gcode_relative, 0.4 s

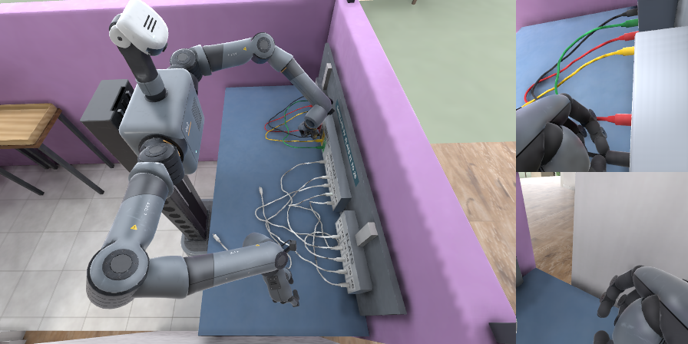R 442 -482 143, 40 11 -91, 9 -99 -8, 6, tips 17 31 108, 25 62 109, 6 44 75, -13 40 66. L 609 218 58, 35 -11 -93, 52 -80 30, 0, tips 14 -37 108, 24 -51 110, 6 -44 69, -13 -41 61. Base. Camera 364 -569 984, -3 53 -85, 100 -1 -4

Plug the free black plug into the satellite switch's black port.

T1 G91 G1 X0.0 Y0.0 Z0.0 A0.0 B0.0 C0.0 S5.8
T2 G91 G1 X2.8 Y-0.1 Z6.3 A0.5 B-2.0 C-0.8 S0.4
T2 M100 (middle) 0.0 0.0 1.1
M100 (base) -0.1 0.0 0.0
